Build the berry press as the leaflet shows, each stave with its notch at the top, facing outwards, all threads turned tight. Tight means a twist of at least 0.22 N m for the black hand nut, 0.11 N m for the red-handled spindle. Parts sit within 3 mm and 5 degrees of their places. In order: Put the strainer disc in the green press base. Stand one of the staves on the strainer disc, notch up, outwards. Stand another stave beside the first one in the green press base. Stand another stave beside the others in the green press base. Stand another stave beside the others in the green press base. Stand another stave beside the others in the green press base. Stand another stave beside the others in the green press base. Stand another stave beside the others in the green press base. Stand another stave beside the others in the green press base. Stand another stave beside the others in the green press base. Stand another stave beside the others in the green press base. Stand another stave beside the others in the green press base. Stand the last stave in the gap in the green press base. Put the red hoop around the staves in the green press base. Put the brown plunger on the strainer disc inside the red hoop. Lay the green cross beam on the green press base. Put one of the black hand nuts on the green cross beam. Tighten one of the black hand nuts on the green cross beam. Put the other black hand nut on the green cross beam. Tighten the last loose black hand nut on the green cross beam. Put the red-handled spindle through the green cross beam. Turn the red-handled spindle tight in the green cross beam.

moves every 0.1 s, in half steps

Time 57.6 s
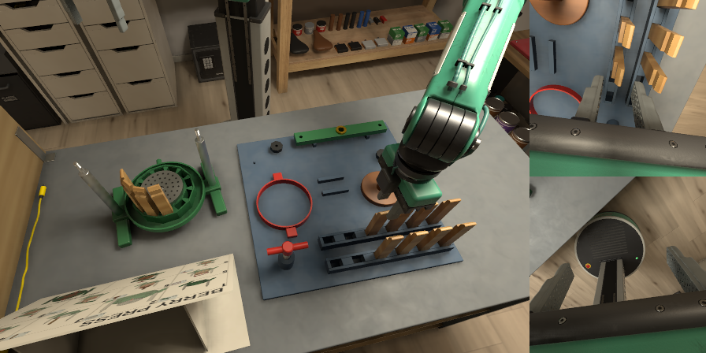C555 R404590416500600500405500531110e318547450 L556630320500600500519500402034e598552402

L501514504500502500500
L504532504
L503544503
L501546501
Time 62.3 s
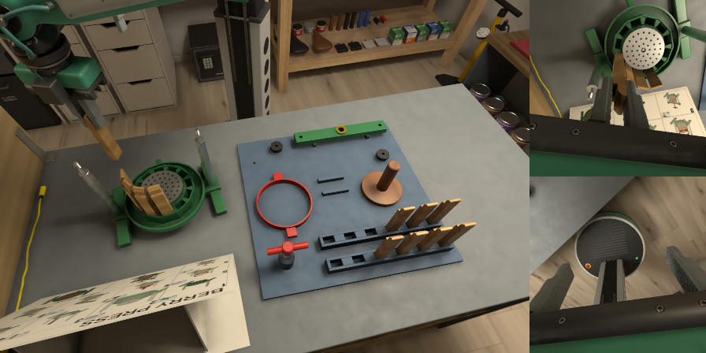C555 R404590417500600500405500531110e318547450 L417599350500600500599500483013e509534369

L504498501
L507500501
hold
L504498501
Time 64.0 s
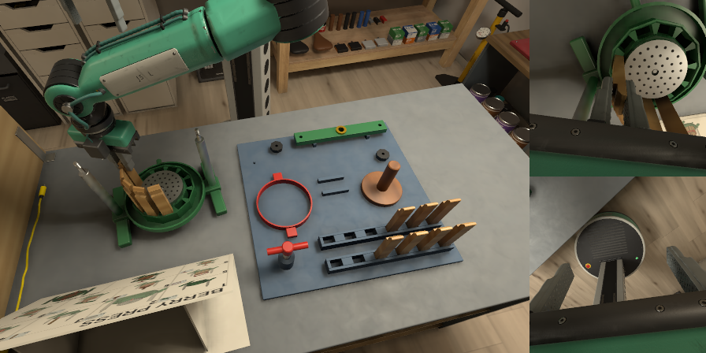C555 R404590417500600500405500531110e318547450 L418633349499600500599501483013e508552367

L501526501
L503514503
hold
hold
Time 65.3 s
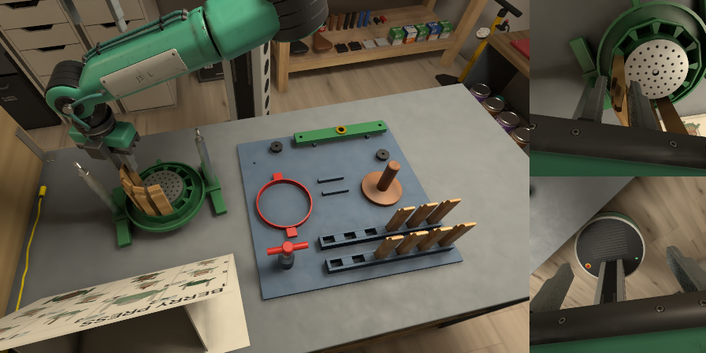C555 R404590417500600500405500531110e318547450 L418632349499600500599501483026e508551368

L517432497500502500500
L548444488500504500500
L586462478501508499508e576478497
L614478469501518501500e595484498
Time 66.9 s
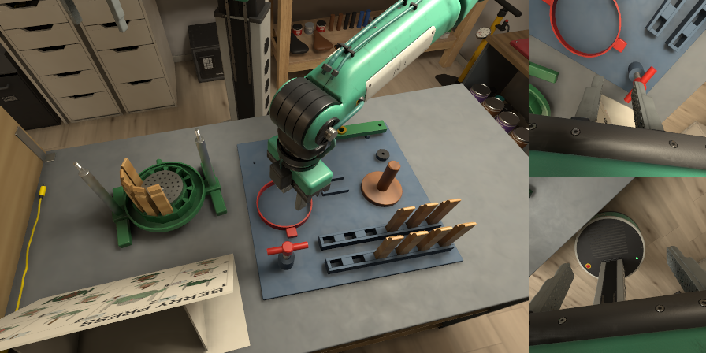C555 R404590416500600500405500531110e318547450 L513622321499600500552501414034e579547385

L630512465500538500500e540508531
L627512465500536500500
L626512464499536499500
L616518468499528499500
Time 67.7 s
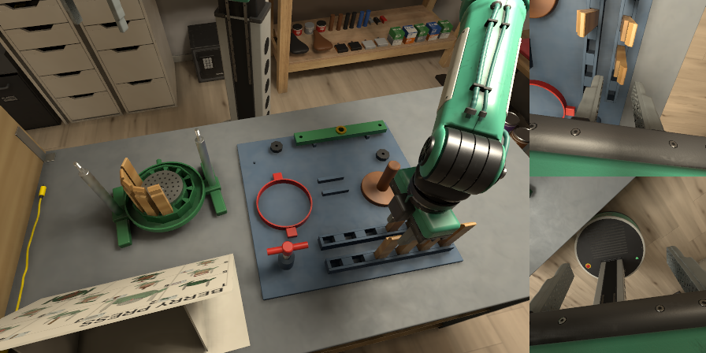C555 R404590416500600500405500531110e318547450 L558630307500600500518501402034e589552393

hold
hold
hold
hold
hold
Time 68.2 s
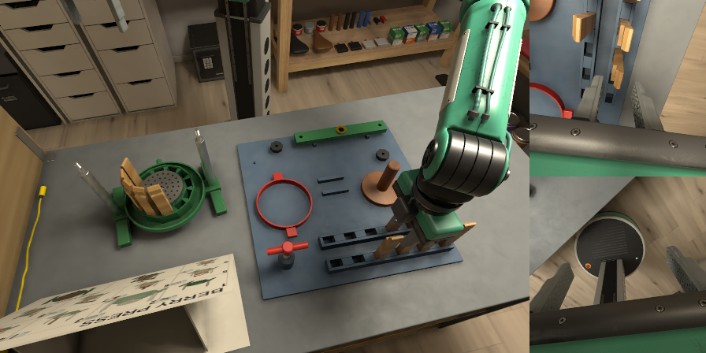C555 R404590416500600500405500531110e318547450 L559630307500600500519500402034e589552393

L496496504
L493496504
hold
hold
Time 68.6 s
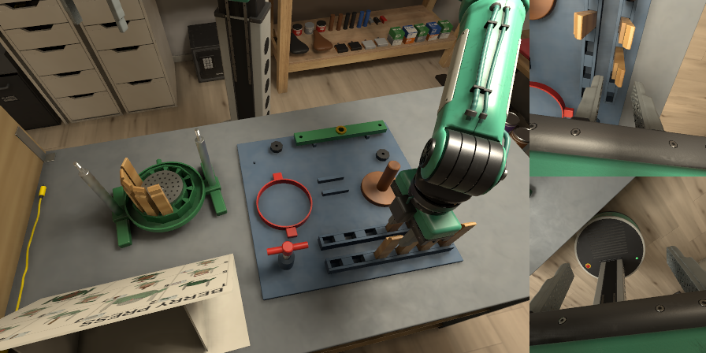C555 R404590416500600500405500531110e318547450 L558630307500600500518500402034e589552393

hold
L501514501
L503532503
L501544504500502500500
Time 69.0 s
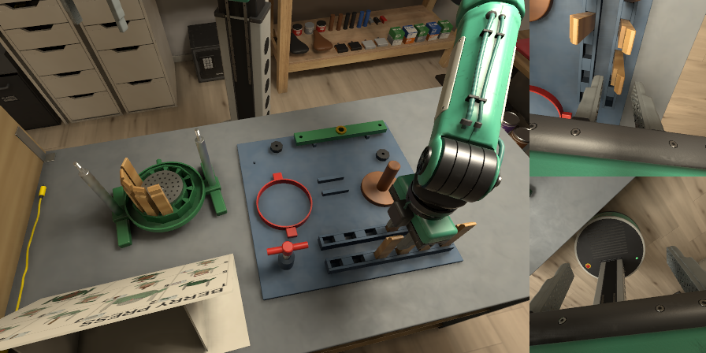C555 R404590416500600500405500531110e318547450 L559635307500600500518500402034e589553393

L500546503
L500538503
L500524503
L499510504
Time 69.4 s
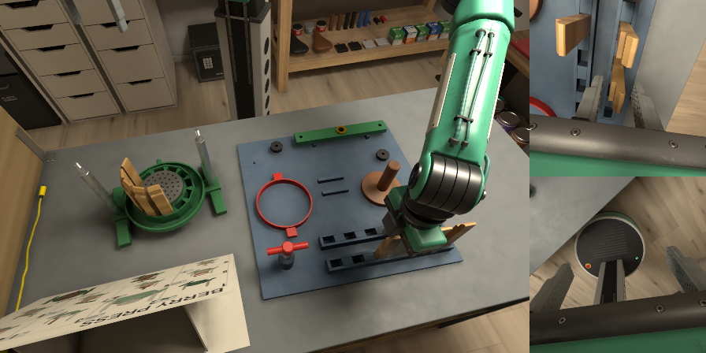C555 R404590416500600500405500531110e318547450 L559643307500600500518500402034e587557392

hold
hold
L500496503500500500473
hold
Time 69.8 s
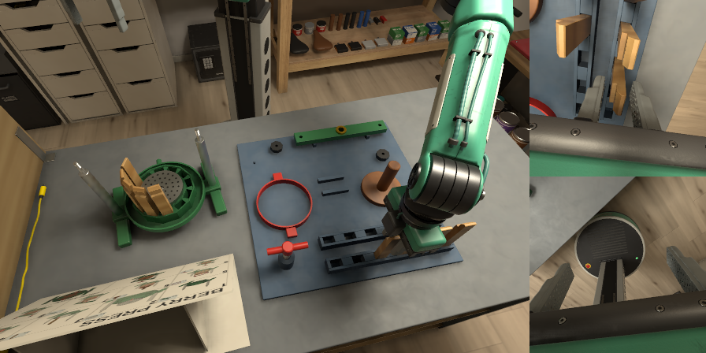C555 R404590416500600500405500531110e318547450 L559643307500600500518500402019e587557392

hold
hold
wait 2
L497476503
L497452503
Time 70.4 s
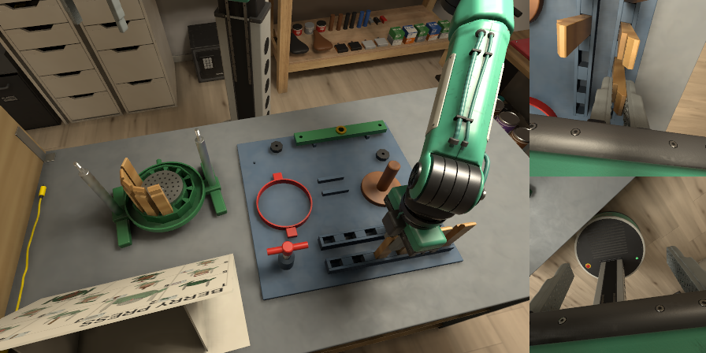C555 R404590416500600500405500531110e318547450 L559641307500600500518500402013e588556392

L490434504e503472500
L476428510
L444432523500498500500
L411440533500496500500
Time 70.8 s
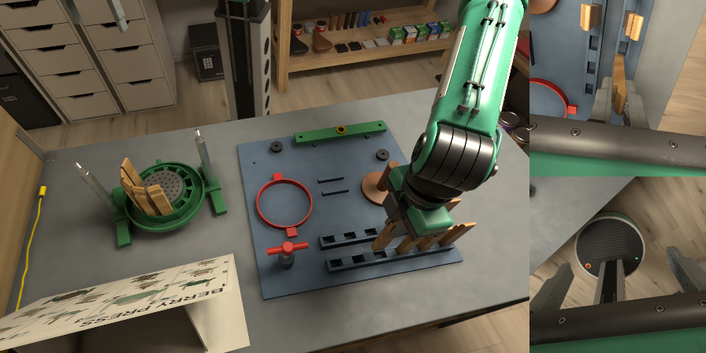C555 R404590416500600500405500531110e318547450 L553627309500600500518500402013e590551394

L389448539500490500500
L380454545500484500500e476478479
L375458548500480500500e469474475
L375462548501478501500
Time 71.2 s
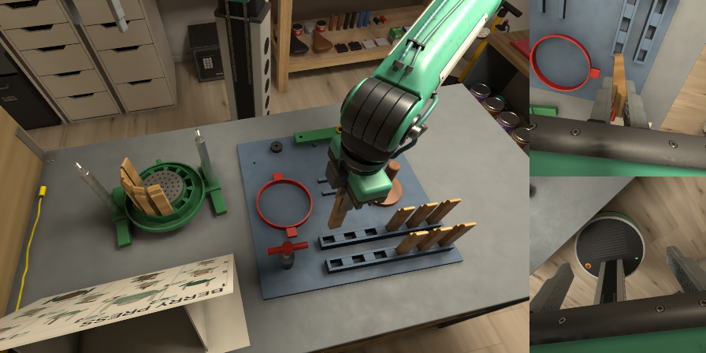C555 R404590416500600500405500531110e318547450 L528618318500600499529499404013e586546391

L373464546501478501500
L373466546500478500500
L373468549500478500500e437480458
L372468548500478500500e432478458
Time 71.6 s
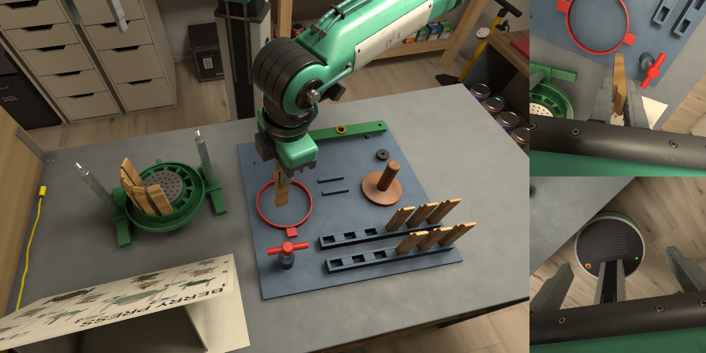C555 R404590416500600500405500531110e318547450 L501611328500600500544500410013e576543383

L375470548501478501500e422482457
L375474548501476501500e415484458
L373474546500476500500e409480461
L376474546500478500500e405480465
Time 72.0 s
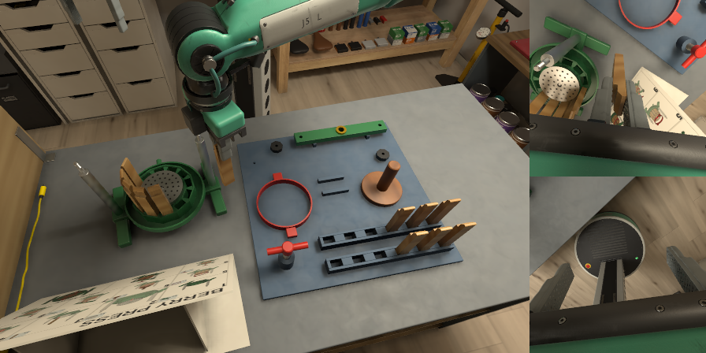C555 R404590416500600500405500531110e318547450 L473605338500600500559500419013e559538375

L373474546500478500500e396484468
L373476546500478500500e394486474
L375478548499478501500e388486480
L376480546499480501500e390488487
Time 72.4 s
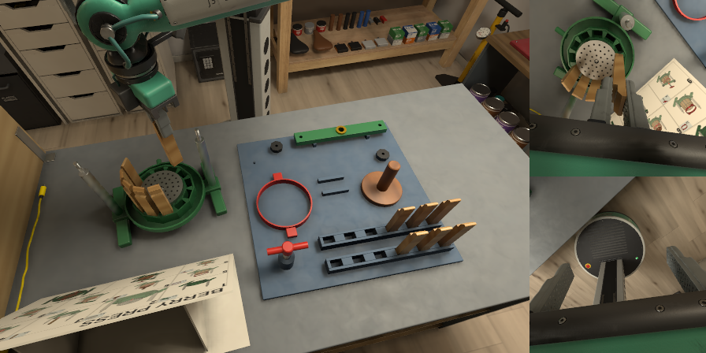C555 R404590416500600500405500531110e318547450 L446600348501600500572500430013e536534370

L383484545499484501500e388496491
L397490539500490500500e401498498
L427498529e426502501
L455500517e453504502
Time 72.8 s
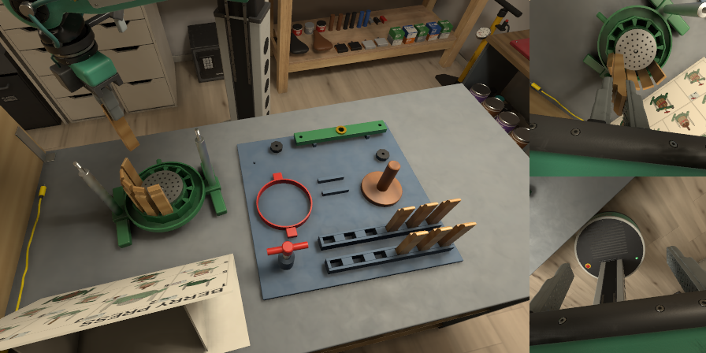C555 R403590417500600500405500531110e318547450 L423598356501600500577499436013e516532369

L482500510500500503500
hold
hold
hold
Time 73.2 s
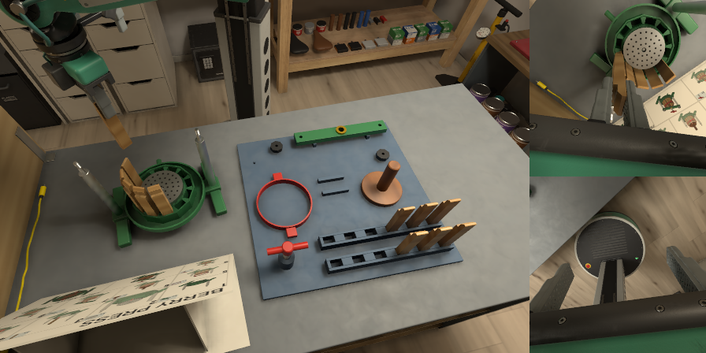C555 R404590417500600500405500531110e318547450 L421599357500600500577500436013e513533369

hold
hold
L504500501
L506500500
L506498500
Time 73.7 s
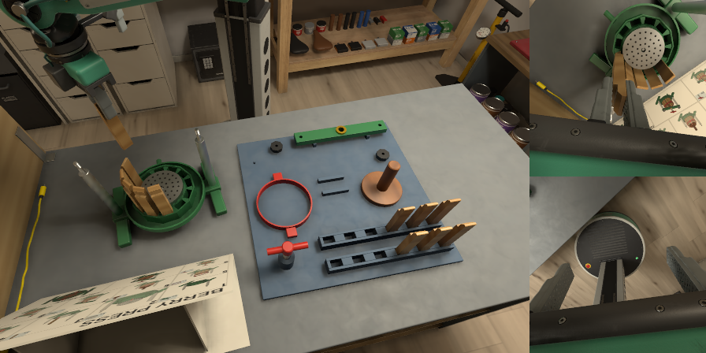C555 R404590417500600500405500531110e318547450 L421599357500600500577500436013e514533369

hold
hold
hold
L503522503
L504548504
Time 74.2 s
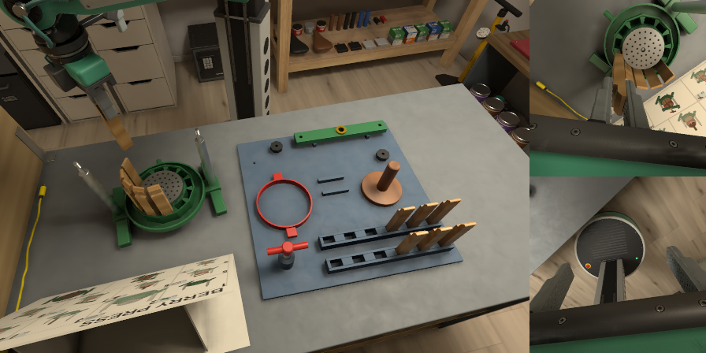C555 R404590417500600500405500531110e318547450 L421601357500600500577500436013e514534369

L506572503
L504586501e494544494
L503590503e490546496
L503584503e491544497
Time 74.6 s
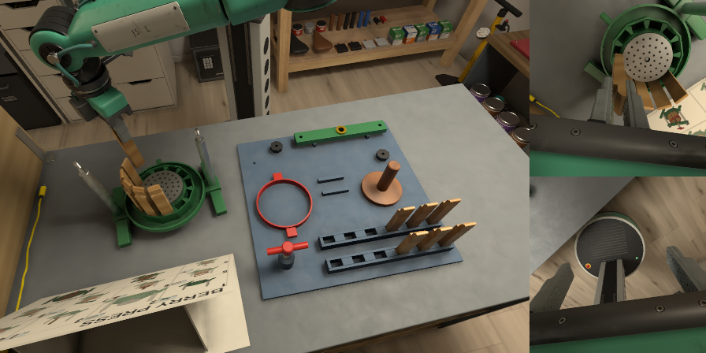C555 R404590416500600500405500531110e318547450 L422618357500600500577500436013e513543367

L503566503499500501500
L501546501
L501536501
L501534501
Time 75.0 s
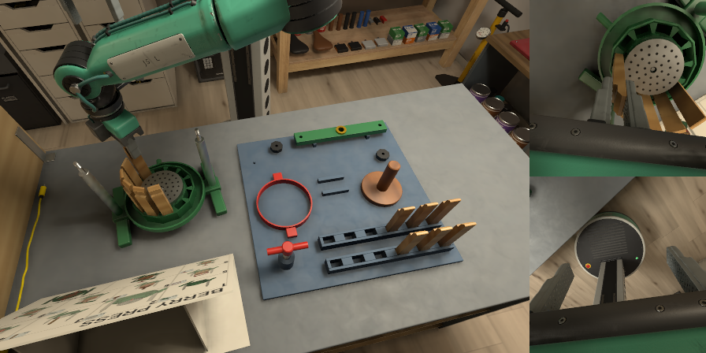C555 R404590417500600500405500531110e318547450 L421631357499600500577500436013e512549367

L503532503
L503528503
L501516501
hold
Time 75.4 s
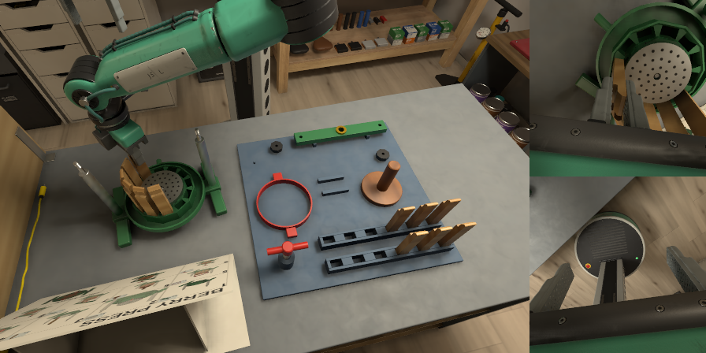C555 R404590417500600500405500531110e318547450 L421636357499600500577500436013e511553367

hold
hold
L504500501500500500513
hold
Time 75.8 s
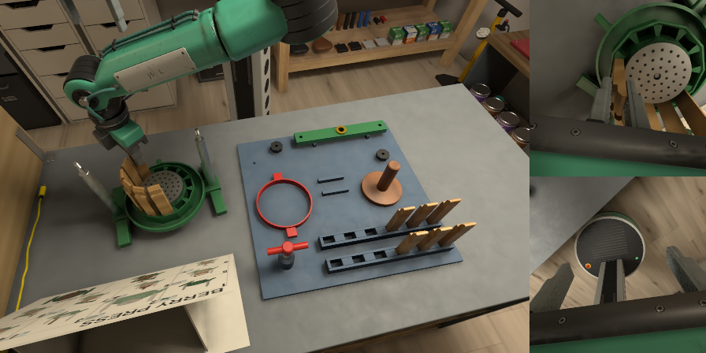C555 R404590417500600500405500531110e318547450 L422636357499600500577500436025e511553367

hold
hold
L500494503
L501478501
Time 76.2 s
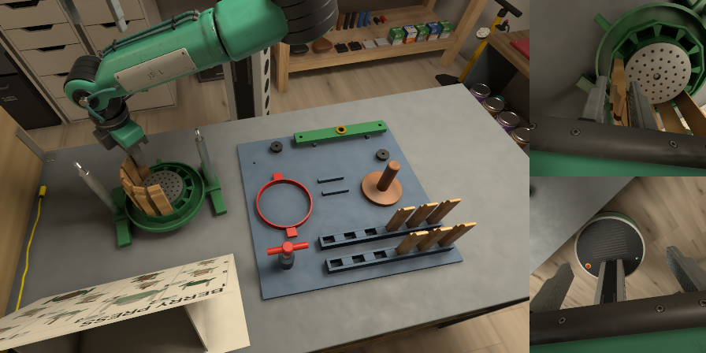C555 R404590417500600500405500531110e318547450 L421636357499600500577500436026e511553367

L501458501e500478500
L506438500e506466500
L513432496e514466500
L538444481501502501500e537470500
